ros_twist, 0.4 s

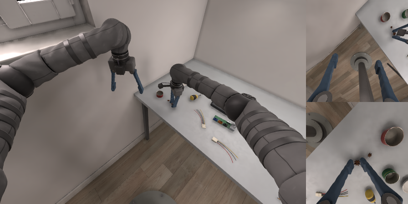R 661 -126 22, 0 0 -100, 98 21 0, 23. L 556 131 244, 0 0 -100, -11 -99 0, 124. Camera 99 1 665, 67 1 -75, 1 -100 0

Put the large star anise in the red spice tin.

right_twist: {linear: {x: 0.040, y: 0.038, z: 0.082}, angular: {x: 0.07, y: -0.15, z: -0.40}}
right_gripper: {position: 0.022}
left_twist: {linear: {x: 0.000, y: 0.000, z: 0.000}, angular: {x: 0.00, y: 0.00, z: 0.00}}
left_gripper: {position: 0.124}
